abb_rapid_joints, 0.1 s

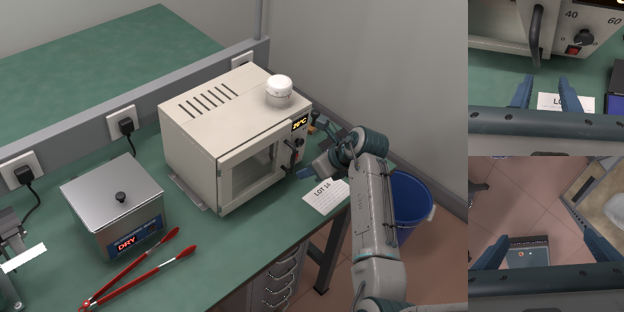R joints 48 0 68 0 -116 0, 725 -240 979, 0 0 -100, 0 -100 0, 110. L joints 18 18 86 -10 -80 47, 646 473 847, 38 46 -80, 76 -65 -2, 37. Torso joints 811. Camera -107 588 1652, 69 6 -72, 10 -100 1
T_ROB_R: MoveAbsJ [48.1,0.0,67.7,0.0,-115.6,0.0], vmax, fine, tool0;
T_ROB_R: g_MoveTo 110.0;
T_ROB_L: MoveAbsJ [18.2,17.5,86.0,-10.2,-79.9,46.7], vmax, fine, tool0;
T_ROB_L: g_MoveTo 37.1;
Set_torso [810.7];

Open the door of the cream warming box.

T_ROB_R: MoveAbsJ [48.1,0.0,67.5,0.0,-115.5,0.0], vmax, fine, tool0;
T_ROB_L: MoveAbsJ [19.2,21.3,84.4,-6.1,-78.9,47.3], vmax, fine, tool0;
